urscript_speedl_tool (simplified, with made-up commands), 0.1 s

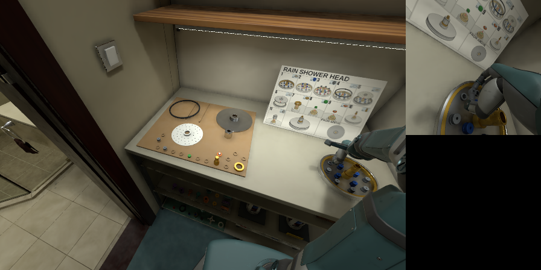R 554 545 389, 2 100 2, 69 -3 73, 4, tips 18 33 106, 18 59 108, 7 45 64. Base. Camera 581, 0 72 70, 100 0 0

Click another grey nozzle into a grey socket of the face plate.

speedl(in_tool([0.000, -0.002, 0.060, 0.00, 0.00, 0.00]), a=5)
rq_move(254)
set_thumb([0.000, 0.000, 0.000])
set_index([0.000, 0.000, 0.000])
set_middle([0.000, 0.000, 0.000])
set_base([0.000, 0.000, 0.00])
